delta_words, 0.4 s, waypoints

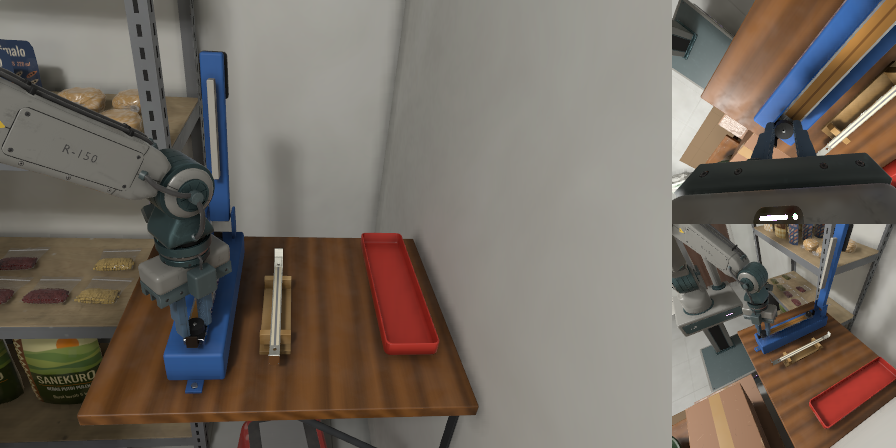R -173 486 495, 0 100 0, 66 0 75, 26. Base. Camera 575, 4 53 85, 100 -7 0

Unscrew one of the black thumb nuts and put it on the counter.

R right 0 cw 26 open 15 B500500500
